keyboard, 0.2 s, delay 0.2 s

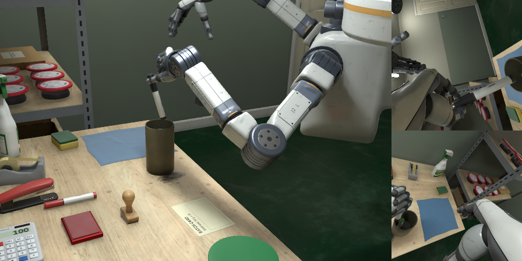R -11 225 1289, 0 100 0, -95 0 32, 96, tips 15 -12 123, 21 106 124, 4 106 125, -13 107 122, -28 104 102. L -111 326 1171, -76 47 45, -45 13 -88, 6, tips 15 -33 124, 15 -63 125, 6 -45 63, -10 -43 56, -22 -42 51. Camera 624, 1 38 93, 100 -2 0

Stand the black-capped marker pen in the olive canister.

L> a1 f2 w14 i1 e2 j3 x6
